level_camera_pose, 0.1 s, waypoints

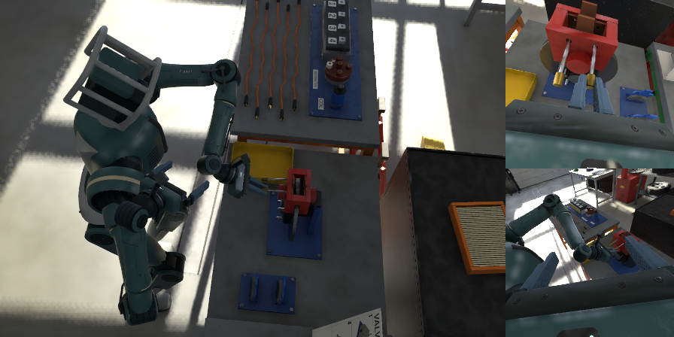R -114 1173 737, 54 34 77, 83 -8 -55, 110. L 106 1472 878, 82 56 -6, -8 1 -100, 12. Base. Camera 1742, 4 84 55, 100 -5 0
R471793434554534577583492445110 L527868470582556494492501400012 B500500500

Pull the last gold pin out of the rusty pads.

R472793434 L526869470585552493492501400000
